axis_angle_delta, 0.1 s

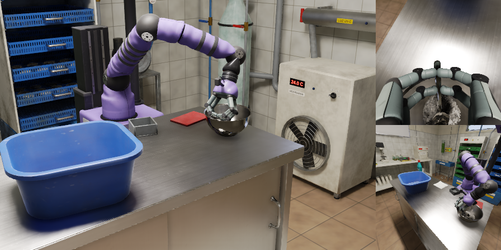R 567 134 82, 19 -49 -85, -94 -35 0, 0, tips 18 -9 129, 18 5 128, -18 10 130, -18 -9 130. Camera 1687 -857 619, -75 57 -35, 61 79 -1

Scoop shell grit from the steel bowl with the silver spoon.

position: -0.3 -0.2 0.0; rotation: -0.01 -0.21 -0.98 0.1; thumb: 0.0 0.0 -0.1; index: 0.0 -0.1 0.0; middle: 0.0 -0.6 -0.4; ring: 0.0 0.4 -0.2
